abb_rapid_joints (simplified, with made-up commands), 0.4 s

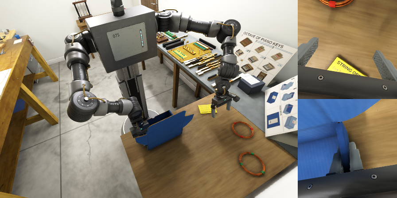R joints 78 14 -124 105 -55 -51 -1, 505 -132 851, 52 -1 -86, -1 -100 0, 10. L joints 81 48 -113 91 -47 -17 -51, 567 383 879, 29 -1 -96, -1 -100 0, 110. Torso joints 841. Base. Camera 886 -210 1632, -64 24 -73, 44 89 -10
T_ROB_R: MoveAbsJ [78.4,13.9,-124.4,104.7,-55.4,-51.0,-1.5], v10, fine, tool0;
T_ROB_R: g_MoveTo 9.5;
T_ROB_L: MoveAbsJ [81.0,48.2,-113.2,90.8,-46.8,-17.3,-51.4], v10, fine, tool0;
T_ROB_L: g_MoveTo 110.0;
Set_torso [841.1];
Set_base [0.0,0.0,0.0];

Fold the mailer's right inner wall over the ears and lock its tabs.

T_ROB_R: MoveAbsJ [78.1,13.8,-124.6,104.1,-54.6,-51.5,-2.2], v150, fine, tool0;
T_ROB_R: g_MoveTo 8.6;
T_ROB_L: MoveAbsJ [80.9,47.8,-113.3,90.0,-46.7,-16.9,-51.7], v150, fine, tool0;
Set_base [56.7,0.0,0.0];
